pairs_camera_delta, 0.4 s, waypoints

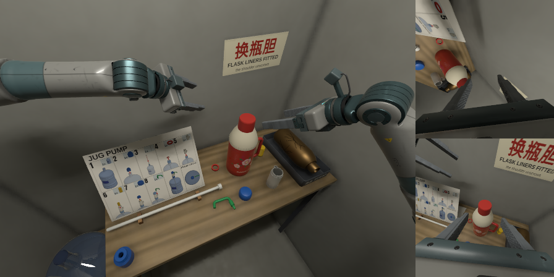R 229 -63 575, -43 1 90, 82 -40 40, 96. L -40 -147 616, 51 -5 86, -33 -93 14, 76. Base. Camera 767, 0 -70 -71

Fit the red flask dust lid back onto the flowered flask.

R: position x=+14 y=+7 z=-21 rotation rx=-0.3 ry=-0.1 rz=-0.2 | L: position x=+0 y=+0 z=+0 | base forward=+0 left=+0 turn_left=+0.0
